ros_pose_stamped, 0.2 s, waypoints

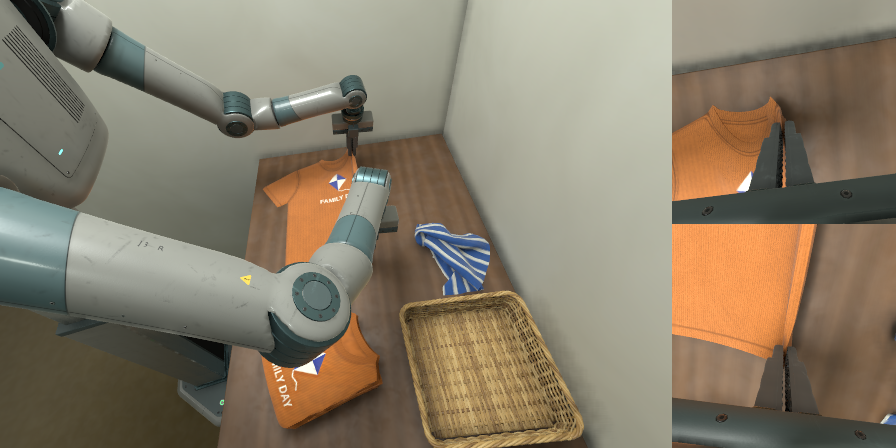R 574 -96 60, -7 2 -100, 98 -20 -7, 4. L 663 330 62, -2 22 -98, 98 -20 -7, 5. Base. Camera 457 -519 764, 7 61 -79, 96 -27 -12
right_pose: {position: {x: 0.5743, y: -0.0961, z: 0.0601}, orientation: {x: -0.776, y: -0.630, z: 0.023, w: 0.028}}
right_gripper: {position: 0.0044}
left_pose: {position: {x: 0.6626, y: 0.3296, z: 0.0620}, orientation: {x: -0.772, y: -0.626, z: -0.060, w: 0.093}}
left_gripper: {position: 0.0048}
base: {forward: 0.0000, left: 0.0000, turn_left: 0.000}

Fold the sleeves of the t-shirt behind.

right_pose: {position: {x: 0.5895, y: -0.0994, z: 0.0419}, orientation: {x: -0.776, y: -0.630, z: 0.026, w: 0.032}}
right_gripper: {position: 0.0060}
left_pose: {position: {x: 0.6780, y: 0.3263, z: 0.0446}, orientation: {x: -0.774, y: -0.623, z: -0.058, w: 0.096}}
left_gripper: {position: 0.0064}
base: {forward: 0.0002, left: 0.0000, turn_left: 0.000}
